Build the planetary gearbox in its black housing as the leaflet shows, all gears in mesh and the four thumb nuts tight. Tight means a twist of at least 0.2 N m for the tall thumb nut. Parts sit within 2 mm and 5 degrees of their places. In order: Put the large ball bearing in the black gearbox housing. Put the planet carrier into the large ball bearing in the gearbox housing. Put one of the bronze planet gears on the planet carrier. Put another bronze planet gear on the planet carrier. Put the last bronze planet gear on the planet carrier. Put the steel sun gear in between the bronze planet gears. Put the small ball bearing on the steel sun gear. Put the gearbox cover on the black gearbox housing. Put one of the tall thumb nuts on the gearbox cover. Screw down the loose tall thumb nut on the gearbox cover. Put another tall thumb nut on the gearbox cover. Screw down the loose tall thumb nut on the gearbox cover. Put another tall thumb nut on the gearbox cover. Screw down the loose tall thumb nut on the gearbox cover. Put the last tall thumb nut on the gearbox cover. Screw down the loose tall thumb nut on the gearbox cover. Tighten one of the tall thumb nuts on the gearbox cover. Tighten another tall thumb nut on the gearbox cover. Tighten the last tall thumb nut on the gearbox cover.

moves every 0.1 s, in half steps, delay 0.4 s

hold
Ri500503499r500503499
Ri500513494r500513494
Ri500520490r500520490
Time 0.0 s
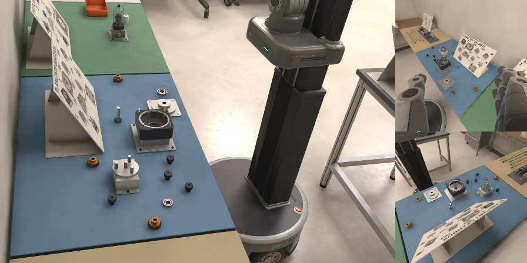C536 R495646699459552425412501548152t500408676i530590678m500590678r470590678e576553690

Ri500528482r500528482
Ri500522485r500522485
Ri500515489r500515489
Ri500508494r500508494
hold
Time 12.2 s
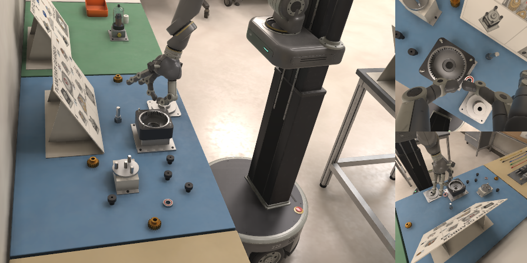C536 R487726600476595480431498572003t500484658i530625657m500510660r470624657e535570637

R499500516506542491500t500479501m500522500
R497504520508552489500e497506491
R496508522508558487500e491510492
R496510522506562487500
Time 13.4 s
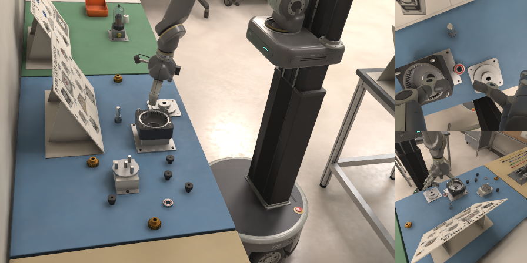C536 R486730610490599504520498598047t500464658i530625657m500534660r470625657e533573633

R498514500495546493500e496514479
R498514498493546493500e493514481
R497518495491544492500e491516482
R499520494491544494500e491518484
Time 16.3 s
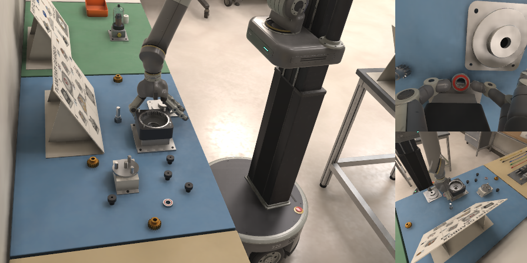C536 R485754609505600496597497524040t500467658i530625657m500530660r470623658e522595617

R500502500
Rt500504500m500495500
Rt500500499m500497499
Rt500503497i500496503m500491496r500499500
Rt500506496i500492507m500486493r500496504
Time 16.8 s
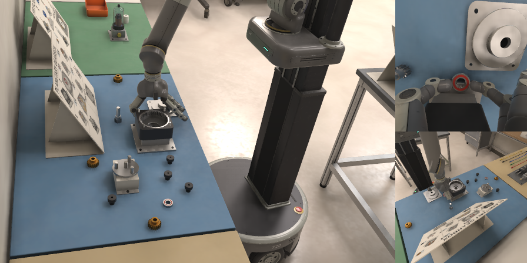C536 R485754609505600496597497524033t500470658i530625657m500527660r470622660e522595617

Rt500508496i500492507r500493506
Ri500492506m500485494r500493505
Rt500509496i500492506r500493505
R500494502i500492506r500493505
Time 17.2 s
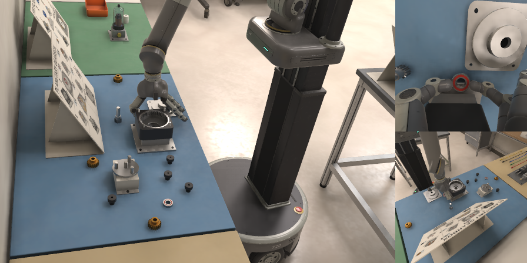C536 R485754609505600496597497524033t500470658i530621660m500526660r470618663e522595617

R502476502500498500500i500492505r500493505
R502458502502496500500
R501450504504490501500i500497502r500498501
R501454504506484501500i500495503r500501499
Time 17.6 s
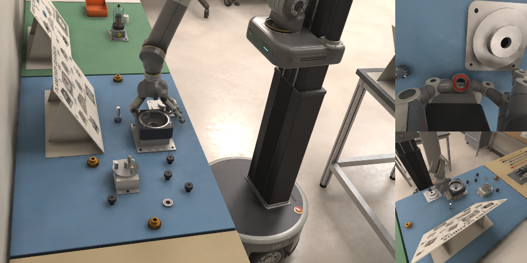C536 R485754609505600496597497524033t500470658i530613667m500526660r470611668e522595617

R501460508510480504500
R503462507510476504500i500497502r500498501
R505464505510474504500i500498501r500496502
R504466503510472504500
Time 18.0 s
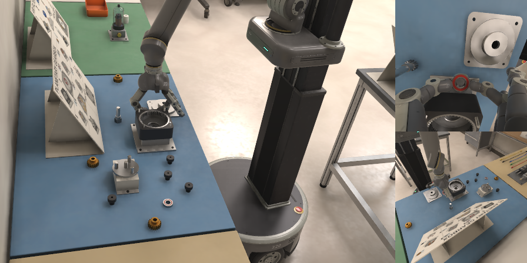C536 R485745610504600498595497530033t500470658i530607671m500526661r470606672e526589616

R503466494509472506500i500500499r500496502
R506468489509472506500i500499500r500496502
R505472483507470505500i500498501r500496502
R504476476508470503500i500495502m500485493r500496502
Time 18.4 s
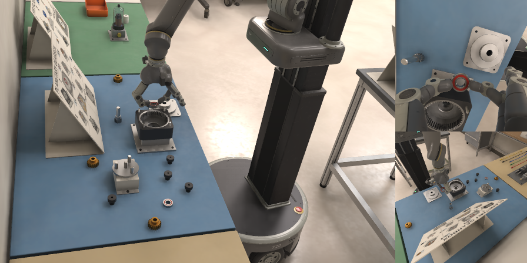C536 R486737612501600505588497547033t500470658i530602674m500526661r470604672e533583613

R505480472507472505500
R504482464507470507500
R503484458507470507500i500497501r500498501
R502488456505470507500
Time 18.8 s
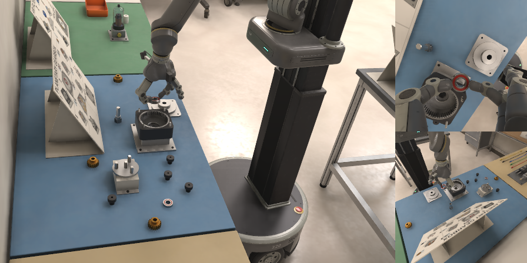C536 R486730609495599510575498566033t500470658i530600674m500526661r470600674e541578610

R502490454505468507500
R502492452507468509500e529500475
R503496450506468511500
R504504454504470511500
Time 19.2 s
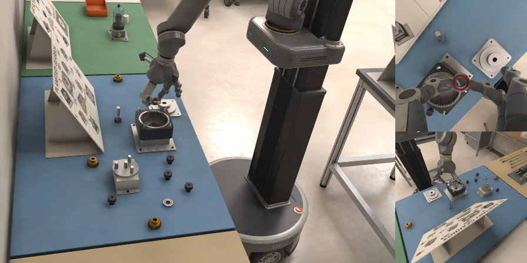C536 R487727601487598513559497581033t500470658i530595676m500526660r470598675e548576604

R502520466503478509500
R499530480501486506500
R500522490
R500506498500498502500
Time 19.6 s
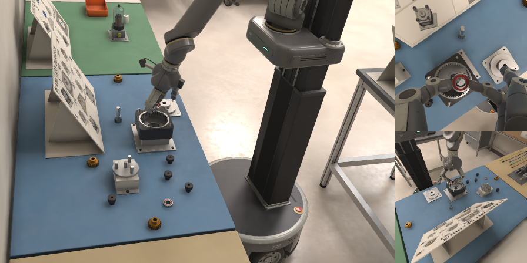C536 R487726590477597512537497593033t500470658i530595676m500526660r470597676e554576599

hold
hold
hold
R500502500
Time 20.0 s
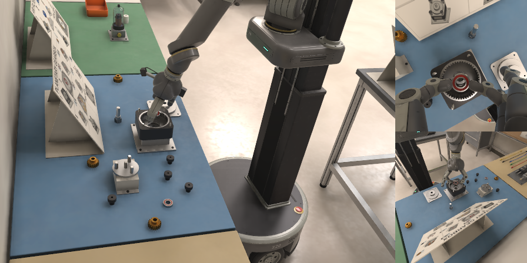C536 R487730586473596511528497596032t500470658i530595676m500526660r470597676e556580593

R502504500
R502508500
R502510500
R500510500
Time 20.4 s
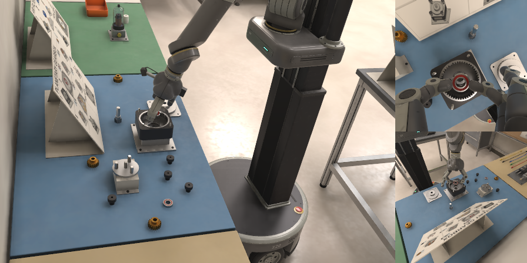C536 R487730586472596511528497596032t500470658i530595676m500526660r470597676e557580593

R500510500
R502510500
R502512502
R500512502500500498500
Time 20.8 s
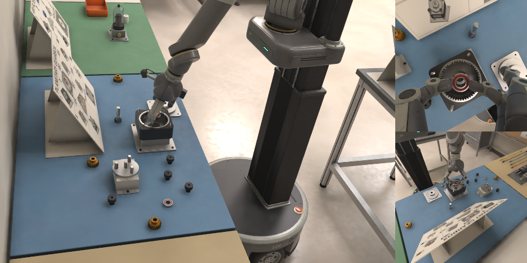C536 R487732586473596511528497596032t500470658i530595676m500526660r470597676e556582592

R500510500
R500510500
R500510500
R500508500
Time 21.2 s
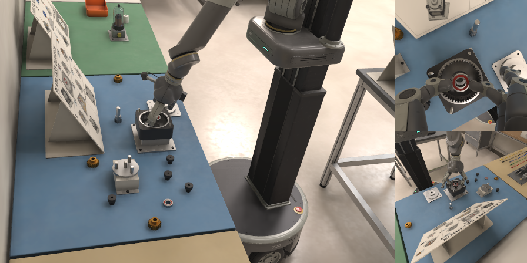C536 R488735586473596511528497596032t500470658i530595676m500526660r470597676e555583592

hold
hold
Rt500506498m500490496r500499500
Rt500501499m500497499r500499500
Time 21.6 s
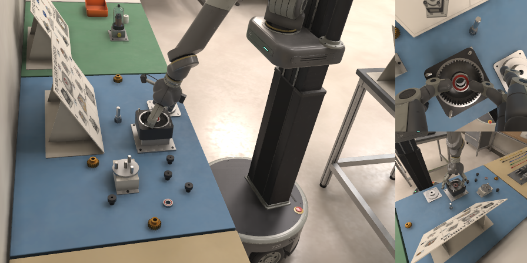C536 R488737586473596511528497596032t500470658i530595676m500526660r470597676e554585591

R500500500t500499500m500501500r500501500
R500496500t500497500m500503500r500501500
R500480500t500496500m500504500
R500462500t500497500i500509496m500504500r500507496
R500454500i500519490r500515491
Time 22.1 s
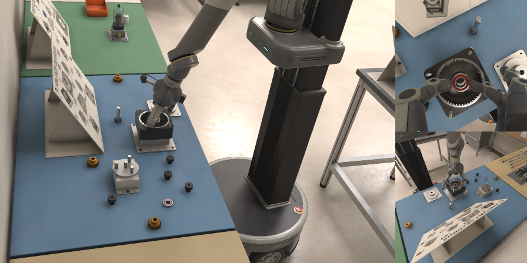C536 R488737586473596511528497596033t500470658i530595676m500526661r470596676e553585591

R500460502i500520489r500516490
R500478500i500516489r500516489
Ri500512491r500514489
Rt500501500i500509492r500511491
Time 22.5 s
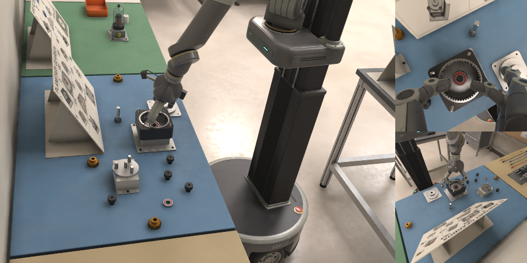C536 R488732586473596511528497596039t500467658i530599674m500530661r470600674e555582592

Ri500507494
hold
Ri500505496r500502499
hold
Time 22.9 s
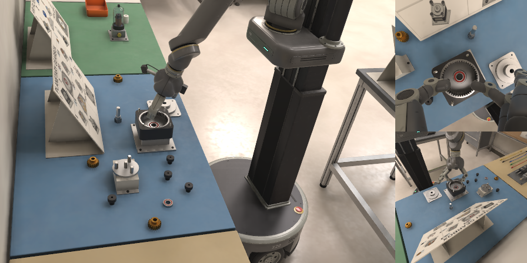C536 R488728586473596511528497596041t500466658i530620661m500530661r470619661e558578594

Ri500504496
Ri500501499
Rt500493507m500507506
Rt500475518m500526516
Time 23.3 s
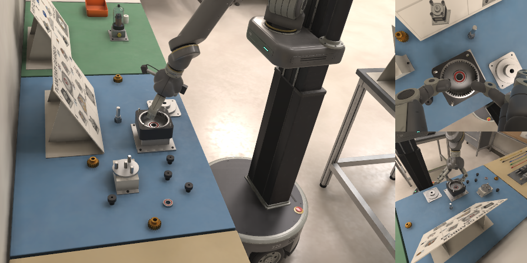C536 R488728586473596511528497596040t500467658i530623659m500530661r470625657e558578594

Rt500453519m500547518
Rt500451512m500551511
Rm500535502
Rt500483499m500516498
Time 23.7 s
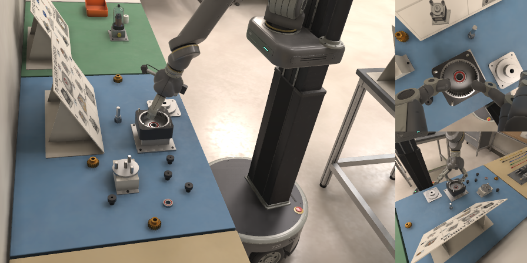C536 R488728586473596511528497596046t500464661i530625657m500534664r470625657e558578594

Rt500490498
hold
R501500506500500502500m500501500
R511500530501500506500
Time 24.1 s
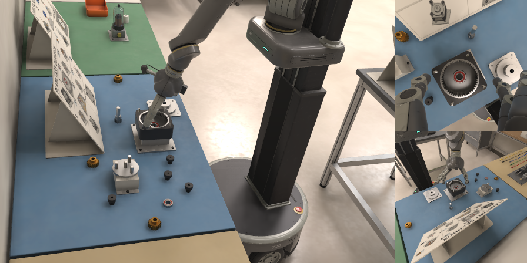C536 R488728586473596511528497596150t500414678i530625657m500588679r470625657e558578594

R523500557500500512500
R529504576499500516500
R531512578501500516500
R519528552502500513500
R508540522
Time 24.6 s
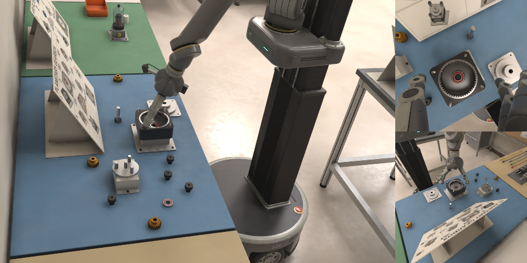C536 R488728589471595511528497596152t500407676i530625657m500590678r470625657e559578594

R501532506
hold
hold
hold
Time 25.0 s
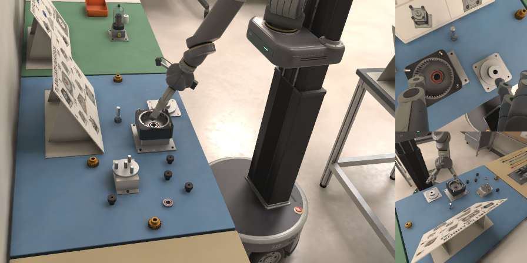C536 R494731603461592511528501596152t500407676i530625657m500591678r470625657e564579591

hold
R500504500
R500510500
R500512500
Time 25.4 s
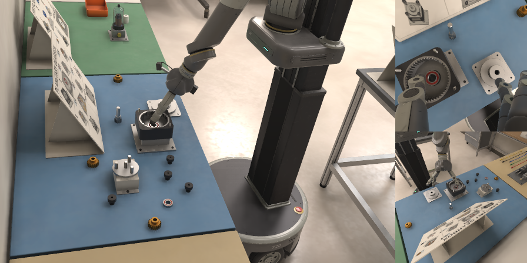C536 R494735604461591511528500596152t500407676i530625657m500590678r470625657e562582588

R500510500
R501506504
R503504509
R502504511
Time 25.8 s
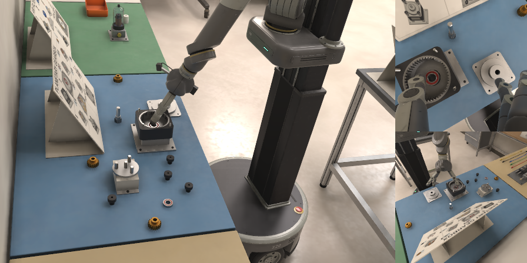C536 R494736604461591512528500596152t500407676i530625657m500590678r470625657e562583588

R501506508
R501510506
R501510506
R501508506
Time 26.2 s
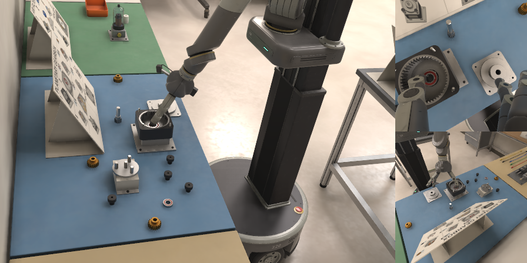C536 R494737605461591512528500596152t500407676i530625657m500590678r470625657e561584587

R503508509
R503508509t500501500
Rt500503501
R502504502
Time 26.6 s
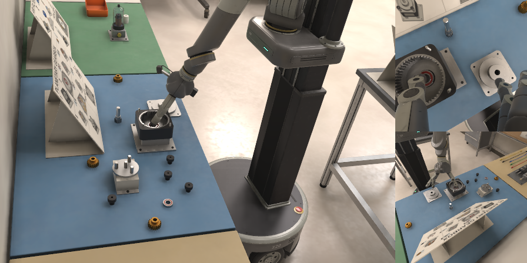C536 R494739607461591511528500596152t500406676i530625657m500590678r470625657e559586587

R502504502t500506502
hold
R502502502t500507503
R501478504t500508503
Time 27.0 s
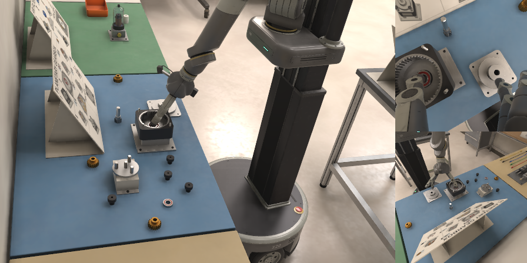C536 R495740608460591510529501596152t500404674i530625657m500590678r470625657e558586588

R500448502
R493432481t500502501
R487434455t500498500
R479452431t500497499
R476470419
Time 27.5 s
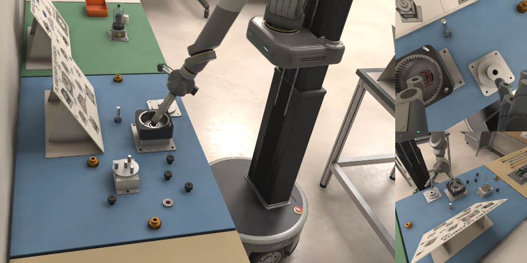C536 R495735608461591511528501596152t500410676i530625657m500590678r470625657e561581590

R477482423
R482486438t500499500
R490492466
R496498489
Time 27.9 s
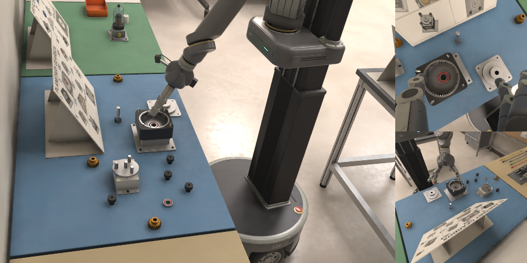C536 R492724597461591511528500596152t500408676i530625657m500590678r470625657e568576592

R498500500
hold
hold
R504506521
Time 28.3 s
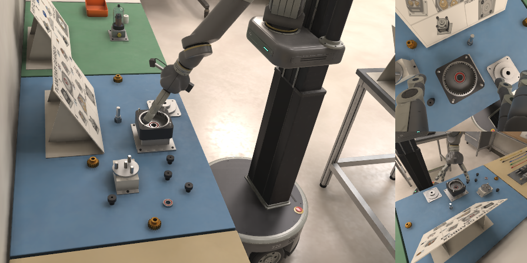C536 R489722586461591512529500596152t500407676i530625657m500590678r470625657e572578588

R511514544
R514520561
R515524566
R514530559
R510534548
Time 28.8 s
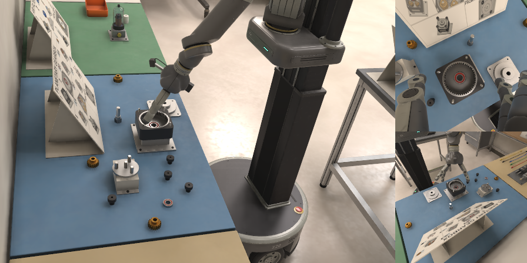C536 R489722587461591512529500596152t500407676i530625657m500590678r470625657e571578588

R505538527
R502536511
R502522500
hold
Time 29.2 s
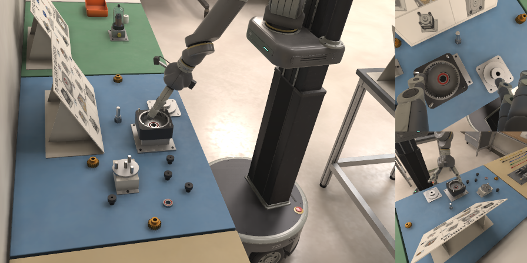C536 R492728601461591511528500596152t500407676i530625657m500590678r470625657e566578591

hold
hold
hold
R500504502
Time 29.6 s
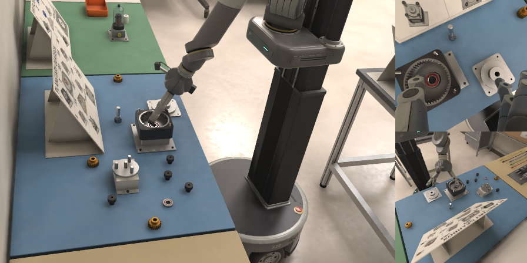C536 R493735604461591512528500596152t500407676i530625657m500590678r470625657e561582589

R500510502
R500512500
R500510500
R502506502
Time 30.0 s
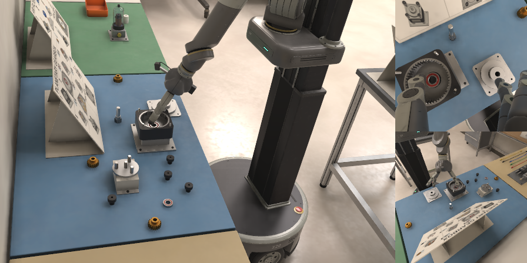C536 R493735604461591512528500596152t500407676i530625657m500590678r470625657e561582589

R505502507
R507502509
R505506507
R505510505
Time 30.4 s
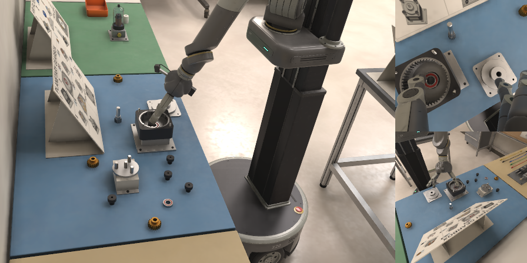C536 R493737604461591512528500596152t500407676i530625657m500590678r470625657e560584588

R503510505
R503508507
R505508507
R507510509
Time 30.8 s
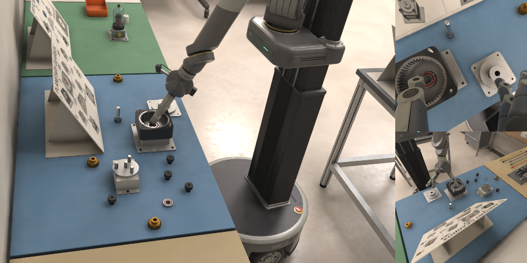C536 R494738606461591512528500596152t500407676i530625657m500590678r470625657e559584588

R505508507
hold
Rt500505502
Rt500506502
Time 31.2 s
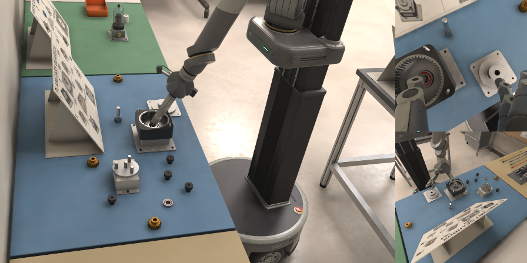C536 R495740607460591511529501596152t500405675i530625657m500590678r470625657e558585588

hold
R502490502t500507503
R502462502t500508503
R498438489t500503502
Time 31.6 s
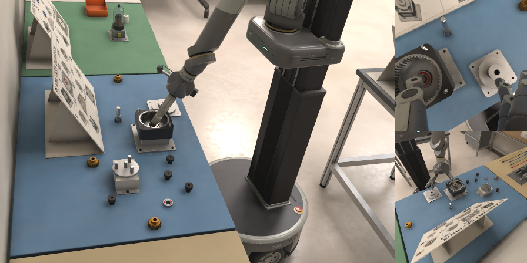C536 R495740608460591510529502596152t500404674i530625657m500590678r470625657e557585588

R492430466t500499500
R482442442t500497499
R475462423
R476478419
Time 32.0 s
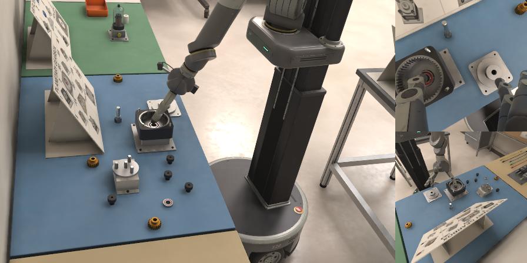C536 R495735608461591511529501596152t500410677i530625657m500590678r470625657e559582590

R479486431e517512483
R486490453
R494494479
R499498496
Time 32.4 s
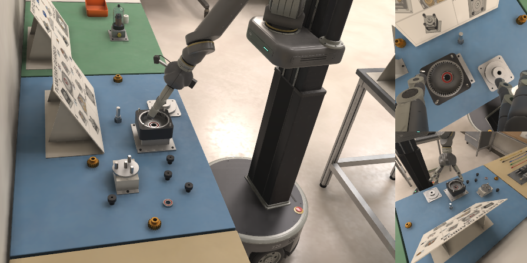C536 R490723592461591512528500596152t500408676i530625657m500590678r470625657e571577589

hold
hold
hold
R494484489496486501500t500508500m500493500
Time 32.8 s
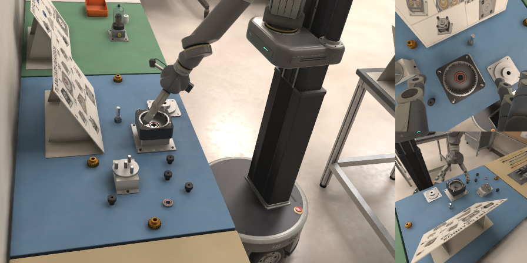C536 R489722586461591512529500596152t500407676i530625657m500590678r470625657e572578588

R488470478492472501500t500512500m500488500
R485478471490464500500t500511500m500489500
R482494464490460500500t500509499m500490499
R481504458490456500500t500508499m500489499
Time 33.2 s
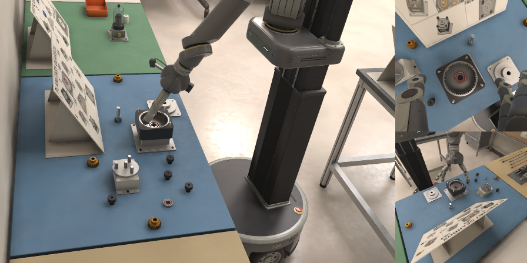C536 R488721585460591509524501597152t500409676i530625657m500589678r470625657e571576590

R480506452492452501500t500507500m500489500
R477508445494450501500t500507500m500488500
R476510437496448501500t500507500m500487500
R476512429501448504500t500507500m500488500
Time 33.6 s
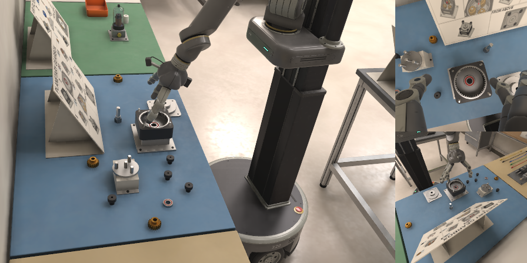C536 R484718576460591491495508600128t500422676i530625657m500573678r470625657e560571601

R475512421505444507500t500508500m500488500
R477514411508440512500t500508500m500488500
R473514408508436512500t500509500m500488500
R473514408505434509500t500509500m500488500
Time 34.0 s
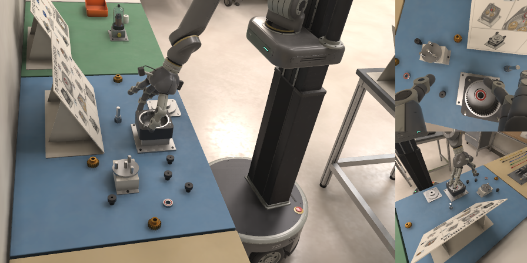C536 R480720565464590476462509592108t500429676i530625657m500560678r470625657e549572609

R471512420499436506500t500510500m500488500e409566555
R475512433496442501500t500510500m500488500e404578571
R479516446494450497500t500510500m500488500e410590574
R480528462494464497500t500510500m500488500
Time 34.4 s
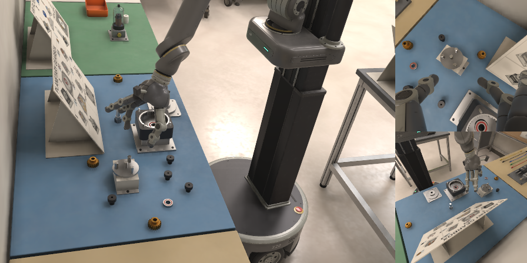C536 R475723545470590467424499565086t500437676i530625657m500547678r470625657e537581611

R488534478494478497500t500511500m500488500
R498522489496490497500t500512500m500488500
R502508498t500512500m500489500
R502500502498500500500t500513500m500495500
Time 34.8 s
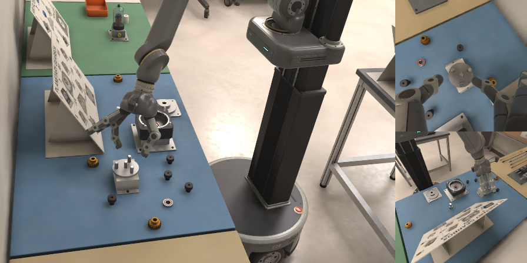C536 R470726530485589457404498529061t500448676i530625657m500533678r470625657e518597624

R502502500t500513500m500496500
Rt500513499
Rt500513499
Rt500503499m500496499
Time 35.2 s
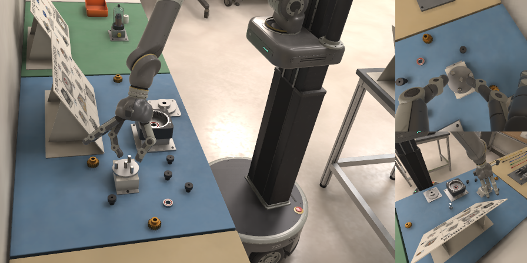C536 R469730528490588454402500522036t500461676i530625657m500519678r470625657e512606627

Rt500501500m500499500
Rt500505500m500501500
Rt500504500m500501500
Rt500505500m500501500
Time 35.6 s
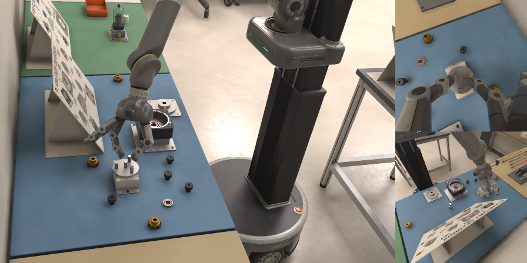C536 R469730528490588454402500522019t500475676i530625657m500517678r470625657e512606628

Rt500502500m500497499
Rt500506498i500496503m500490496r500497502
Rt500501500i500500499m500499500r500500499
R500502502t500501500i500501499m500503501r500501499
R499514504
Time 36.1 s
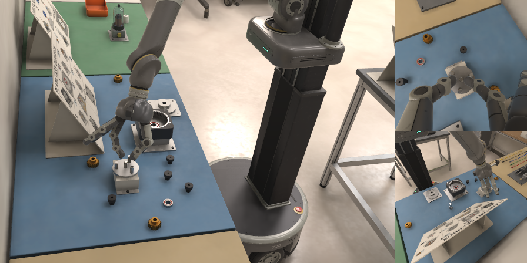C536 R469730528490588454402500522015t500478676i530625657m500517678r470625657e512606628

R499526504
R498528500
R498524498500502500500
R499524496
